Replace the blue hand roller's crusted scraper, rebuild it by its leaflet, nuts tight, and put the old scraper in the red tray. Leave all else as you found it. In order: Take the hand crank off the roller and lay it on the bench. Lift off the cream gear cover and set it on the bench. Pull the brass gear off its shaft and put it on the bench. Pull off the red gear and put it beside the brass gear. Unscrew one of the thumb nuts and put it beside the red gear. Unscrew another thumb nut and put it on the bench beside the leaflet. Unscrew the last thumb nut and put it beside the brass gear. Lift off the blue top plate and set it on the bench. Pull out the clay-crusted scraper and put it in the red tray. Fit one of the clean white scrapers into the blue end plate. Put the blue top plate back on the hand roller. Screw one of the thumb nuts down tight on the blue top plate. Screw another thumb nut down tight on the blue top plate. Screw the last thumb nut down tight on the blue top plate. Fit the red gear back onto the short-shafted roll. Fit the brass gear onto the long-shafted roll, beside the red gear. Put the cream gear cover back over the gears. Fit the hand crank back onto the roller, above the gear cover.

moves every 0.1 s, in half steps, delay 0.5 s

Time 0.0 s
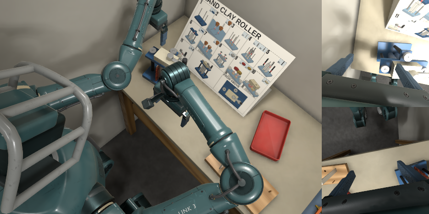C564 R511702342499600500431499572110e545649274 L496703423500600499569500427110e469677360

hold
R500496500 L500496500
R500486500e500486500 L500486500e500486500
R500472500e500470500 L500472500e500470500
R500458500e500458500 L500458500e500458500
R500450500e500454500 L500450500e499452502
R500446500e498452499 L500446500e499450502
R500452500e498456499 L500452500e499454502
R500460500e500462500 L500460500e500462500
R500462500e500462500 L500462500e500462500
R500464500e500462500 L500462500e500462500
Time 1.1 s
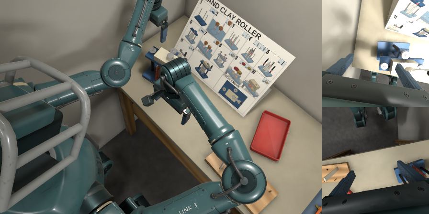C564 R512695342499600500431499572110e545641274 L496696423500600499569500427110e469669360

R500466500e500464500 L500464500e500464500
R500464500e500464500 L500464500e500464500
R500464500e500464500 L500464500e500464500
R500464500e500464500 L500464500e500464500
R500466500e500464500 L500466500e500466500
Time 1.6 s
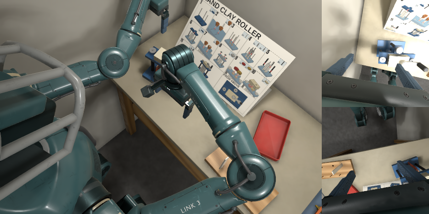C564 R511683342499600500431499572110e545630274 L496685423500600499569500427110e469658361

R500466500e500464500 L500466500e500464500
R500468500e502466501 L500470500e501466498
R500478500e502470501 L500478500e501472496
R500490500
hold
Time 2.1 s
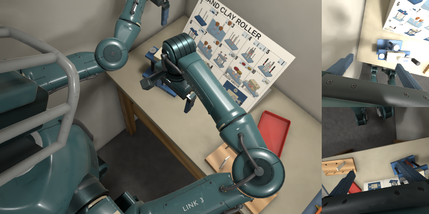C564 R511674342499600500431499572110e545621274 L496675423500600499569500427110e469649361

hold
hold
hold
L512500509506500494500
L526500518514500486500e501514498
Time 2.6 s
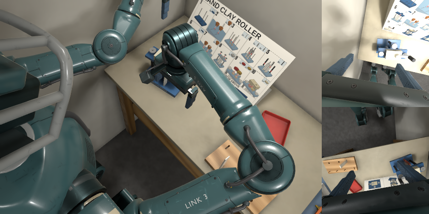C564 R511669342500600500431499572110e545615274 L496670423500600500569500427110e469643360

L535500526518500479500e498524499
L542498532521500476500e497526497
L547492534525500473500e499524497
L547488534527500472500e498530493
L545482533527500472500e499526491
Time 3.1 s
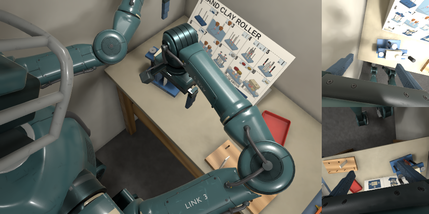C564 R511669342499600500431499572110e545615274 L498670425503600502569500427110e469645360

L542480530525500473500e498524493
L538478524521500476500e498520495
L529482519518500481500e496520499
L515488512510500489500e497512501
hold
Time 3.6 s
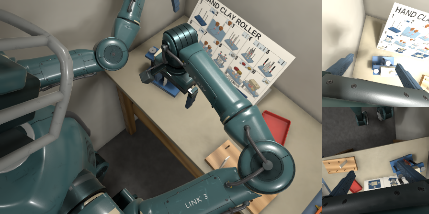C564 R511669342499600500431499572110e545615274 L509668433524594524569500428110e468651359

hold
hold
Le495508507
Le487520519
Le480528527
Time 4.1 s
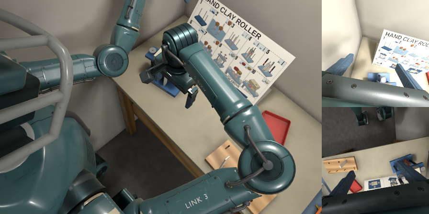C564 R511669342499600500431499572110e545615274 L516664438539584537569500428110e468655359

Le478526532
Le474526535
Le472522537
Le472518537
L500502500e477514530
hold
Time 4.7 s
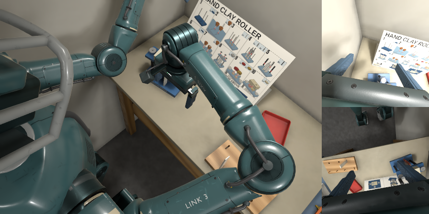C564 R511668342499600500431499572110e545615274 L516664438539584537569501428110e464659364

hold
hold
R522500487 L496502492501502498500
R546500474498500499500 L491508484501502496500
R571500457 L487514476503502497500
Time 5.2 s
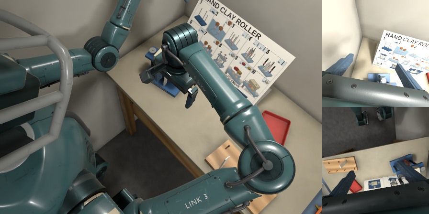C564 R511669342499600500431499572110e545615274 L516664438538584537569501428110e459663371

R584500449 L484516473503502497500
R592500444 L482520468503502497500
R594500445 L479524463
R594500445e510512431 L477530458503502499500
R594500445e505508434 L475536453e479556471
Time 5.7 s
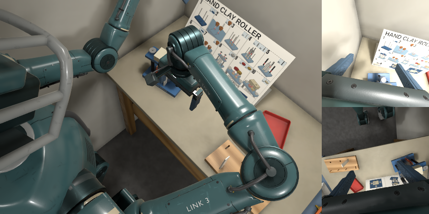C564 R516669340500600500431500572110e547616271 L515665437540584537568500427110e458666370

R594500445 L473542446500504500500e466562475
R594500447 L470546440e467560469
R592500446500500500500 L468552435497504501500e461562467
R594500445 L468560429497506503500e453562466
R592500444 L465566426496506505500e452560457
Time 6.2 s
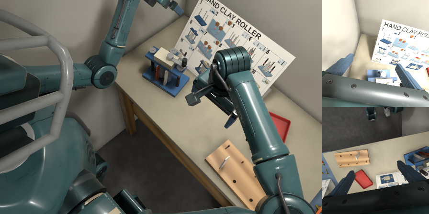C564 R542669325500600500431500572110e552621248 L509671426543581539567500426110e455681361

R587500448 L465570421494506506500e451556446
R570500459 L463576414493504508500e439556457
R548498473 L462580412492504510500e424554468
R524500487 L460584411491506512500e413550482
R508500496 L458586409489506513500e411542483
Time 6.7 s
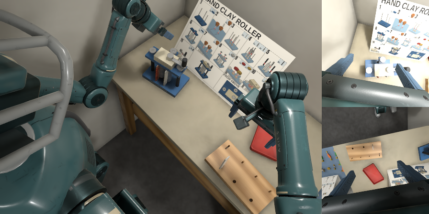C564 R568668311499600500431499572110e552624237 L501684409544582537564500423110e444698351

L457590406488506515500e414536473
L457588408488506515500e419528466
R500500500 L457586408488508515500e422522468
L458584410488506517500e425514477
L459580413489506517500e435510481
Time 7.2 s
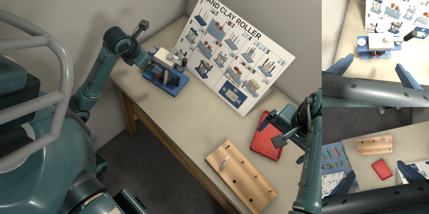C564 R581668303499600500431500572110e552625234 L493702389539587531561500421110e429709343

L459574419489506517500e442506485
R500500500 L461568424490506516500e449504494
L467562433491504514500e454500509
L470554440491504512500e465498515
L473544452492502510500e474498520
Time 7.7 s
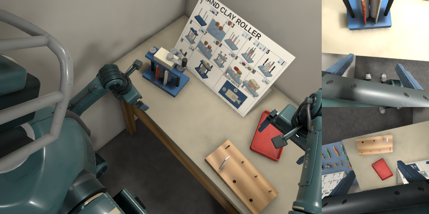C564 R581669303500600500431500572110e552625234 L482724364529594520557500418110e408716336

L483526470495502507500e486498516
hold
hold
hold
B500499503
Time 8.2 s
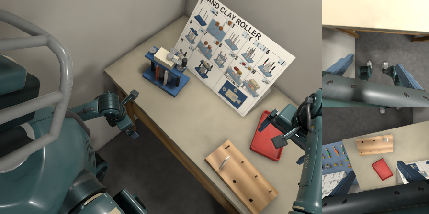C564 R581668303500600500431500572110e552624234 L473741345517598511553500415110e395717335

B501497514
B503494529
B505491544
B507488557
B508486566
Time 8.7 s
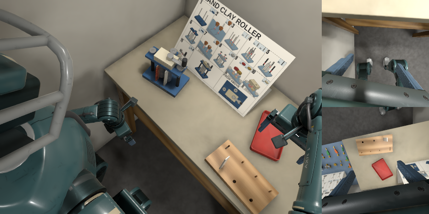C564 R581668304500600500430500572110e552625234 L471745342514599509553500415110e393716337

B509485572
B509485574
B508485574
B508486569
B507487561
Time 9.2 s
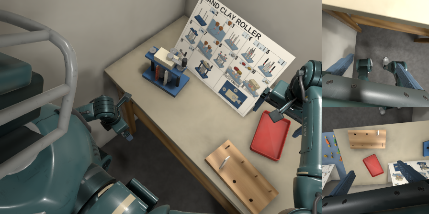C564 R581668323500600500421500561110e560625248 L466745346513599511564500423110e390716331

B506490549
B504493536
B502496520
B500499510
B497503514
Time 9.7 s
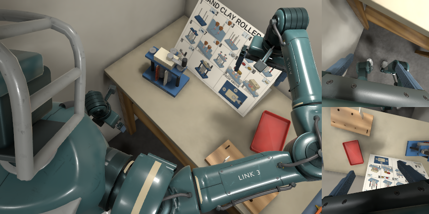C564 R573668359500600500408500539110e573624282 L457745351510599514582500442110e387716318

B494506530
B491509547
B488512560
B487514568
B486514571
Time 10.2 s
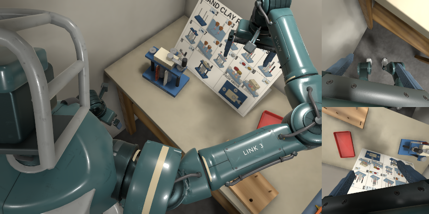C564 R567669372500600500405500530110e575624297 L452745353508599515587500450110e386716311

B487513569
B488512562
B490510551
B493507535
B497503517
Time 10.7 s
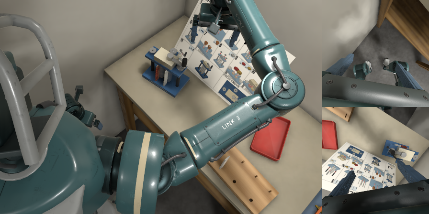C564 R535668392500600500400500508110e559624321 L428745348505599516596500471110e372716293

hold
hold
hold
hold
hold
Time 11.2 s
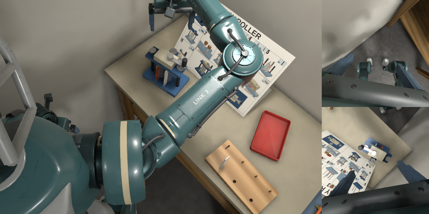C564 R510668402500600500400500492110e545624336 L411745341502599517599500486110e365716278

hold
R500508500500528500460
R501516498500558500460
R501524498500582500460
R501526498500594500460
R501528498500600500460
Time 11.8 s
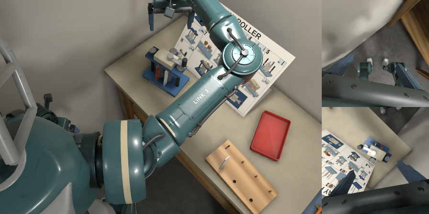C564 R511668402500600500400500492110e546625336 L411745342502599517599500486110e365716278

R503526499500600500462e504502495
R503528497500600500500e504500495
R501526498500600500500
R501526498500602500500
R501528498501602498500
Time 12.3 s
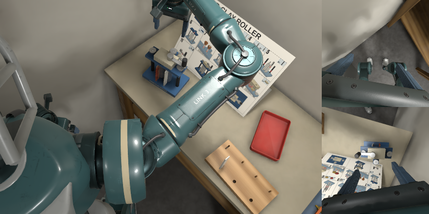C564 R511673402500600500410500544078e546626336 L411745342502599517599500486110e365716278

R503528497501602498500
R501526498500598500500
R500520500502582501500e504502495
R501516498500560500500e501496498
R501508498500534500500
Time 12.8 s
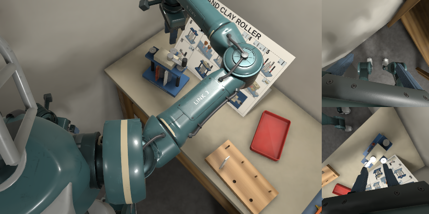C564 R511680402500600500479500598040e547627335 L411745342502599517599500486110e365717278

hold
hold
hold
R503518497500502500500
R505534491
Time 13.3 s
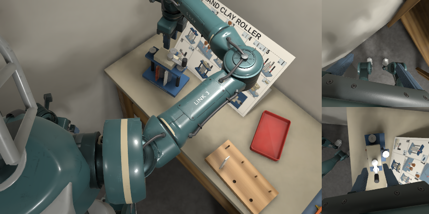C564 R512686401500600500557500582040e548628335 L411745342502599517599500486110e365717278

R505546491
R504548495
R501550498
R501548498
R500544500
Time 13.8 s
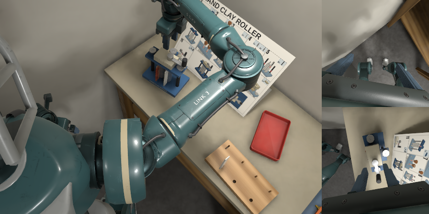C564 R512689400500600500559500581040e548630334 L411745342502599517599500486110e365717278

R500536500
R500522500
hold
hold
R500500500500500500495
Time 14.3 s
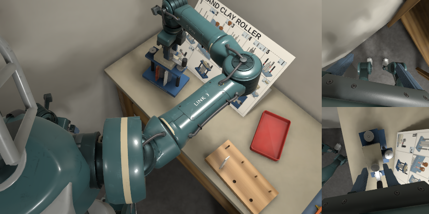C564 R513700399500600500559500581040e549633334 L411745342502599517599500486110e365717278

hold
R500500500500500500495
hold
R500500500500500500495
hold
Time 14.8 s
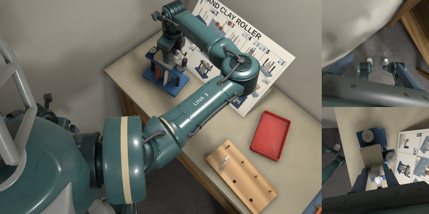C564 R513705400500600500559500581040e549635335 L411745342502599517599500486110e365717278

R500500500500500500495
hold
hold
R500500500500500500495
hold
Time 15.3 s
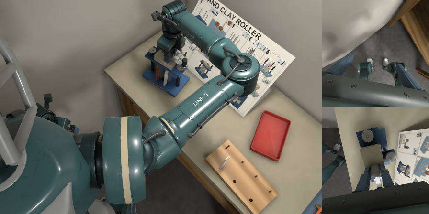C564 R513705400500600500559500581026e549635335 L411745342502599517599500486110e365717278

hold
R500494500500500500504
R500490500
R500482500
R500474500
R501474498
R500478500
R500486500
hold
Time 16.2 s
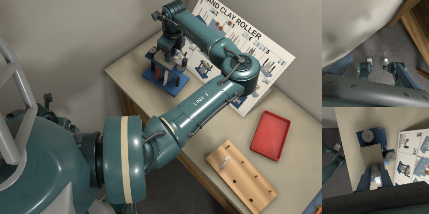C564 R513704400500600500559500581024e549635334 L411745342502599517599500486110e365717278

hold
hold
R500480494
R500464483
R499472461
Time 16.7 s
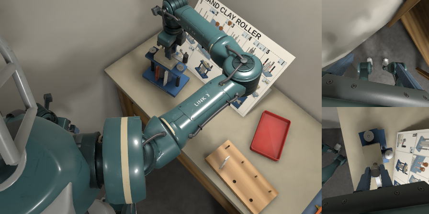C564 R513699399500600500559500581024e549633334 L411745342502599517599500486110e365717278

R501502439
R501536426e530508451
R502564424
R498586434
R499596444
R499600451
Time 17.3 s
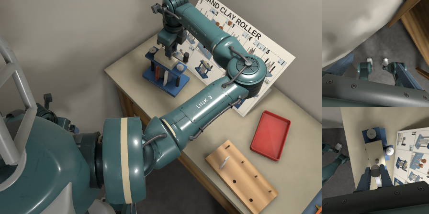C564 R513694394500600500559500581024e553633328 L411745342502599517599500486110e365717278

R498598453
R496600452
R497598454e500518500
R498588463
R501574475
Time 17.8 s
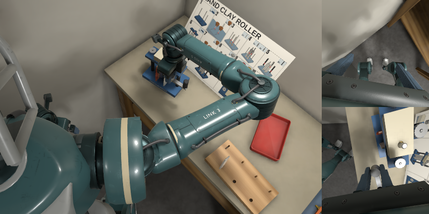C564 R513714377500600500559500581024e558639319 L411745342502599517599500486110e365717278

R501554485
R501534496
R500520500
R499514502
hold
